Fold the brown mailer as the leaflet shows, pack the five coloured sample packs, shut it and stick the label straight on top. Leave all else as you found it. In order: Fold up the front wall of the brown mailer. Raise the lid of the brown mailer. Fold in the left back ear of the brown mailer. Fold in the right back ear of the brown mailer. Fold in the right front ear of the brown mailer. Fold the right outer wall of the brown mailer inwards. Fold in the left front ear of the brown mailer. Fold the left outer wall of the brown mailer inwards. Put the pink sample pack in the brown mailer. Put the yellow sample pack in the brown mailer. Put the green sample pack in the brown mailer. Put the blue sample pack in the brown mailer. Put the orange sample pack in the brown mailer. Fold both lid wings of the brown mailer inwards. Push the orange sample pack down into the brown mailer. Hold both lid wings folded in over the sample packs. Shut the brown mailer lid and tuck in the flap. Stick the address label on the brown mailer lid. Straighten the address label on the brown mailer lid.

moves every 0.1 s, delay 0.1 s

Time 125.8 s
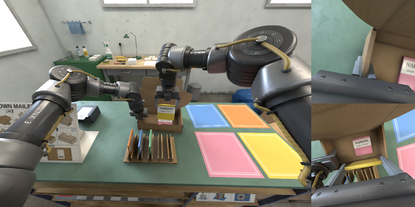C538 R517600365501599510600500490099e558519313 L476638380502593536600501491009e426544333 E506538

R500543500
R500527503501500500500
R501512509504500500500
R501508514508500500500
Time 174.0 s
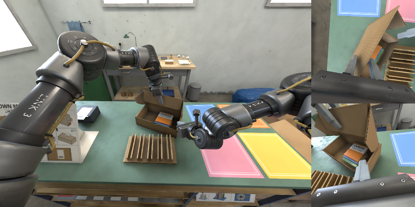C538 R534613348473553581595502530000e606541311 L511598379528596504488508401035e451521326 E506538

hold
hold
R497504498499494499500
R495507497498487498500
R495509497498482498500
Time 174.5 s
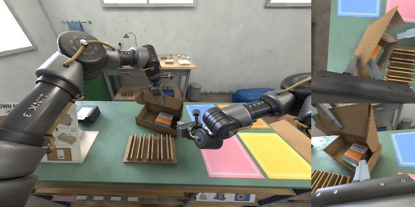C538 R533613348472553580595502532000e609543310 L512598379528596504487508401035e452521326 E506538

R494507497499480499500
R485513499500479499500 L501501500
R474521502500479499500
R464530505500480500500
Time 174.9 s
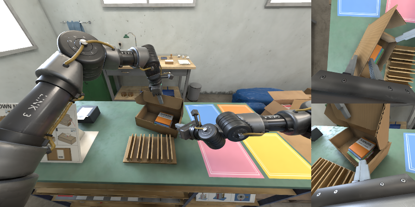C538 R530617347456556570585500553000e625559301 L511598379528596504488508401034e451521326 E506538

R459534508500481501500e482532509
R466533510500485500500e479525511
R481526513
R492525515499497498500
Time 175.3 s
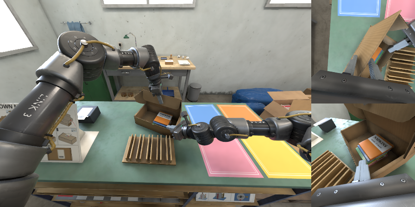C538 R518624350440554559570500571000e622569304 L511598380528596505488508401035e451521327 E506538

hold
R496523510
R495523508499500498500 L500504503
hold
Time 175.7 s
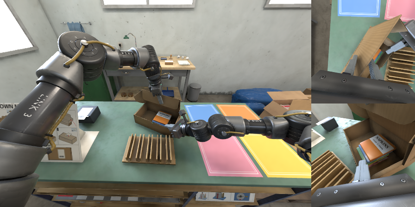C538 R517624353438555557568501574000e621568305 L511598380527596505488509401035e451521327 E506538

R496523508 L500503503
hold
L500504503499500499500
L498506499503502498500
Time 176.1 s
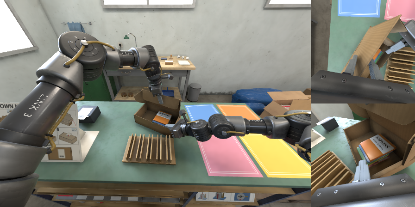C538 R517624353438555556568501574000e621568305 L511598380528596505488509401035e451521328 E506538

L496508496506504497500
L494510493509505497500
L494511493509506496500
L494514492509506497500
